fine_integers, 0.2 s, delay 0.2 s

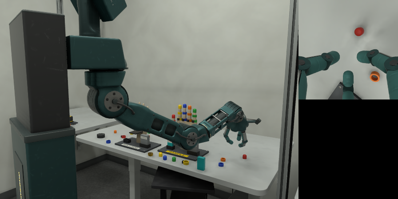R 778 -2 90, 36 22 -91, -90 -18 -40, 33, tips 0 -25 152, 22 13 152, -21 12 153. Base. Camera -257 -669 459, 59 79 -14, 80 -60 0
77786,-218,8980,-21377,16909,-2081,3297,0,-2472,15237,2166,1250,15244,-2134,1232,15256,0,0,0

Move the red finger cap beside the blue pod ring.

82221,-3937,6005,-20292,18250,-4640,3278,0,-2478,15236,2131,1246,15233,-2147,1197,15261,0,0,0
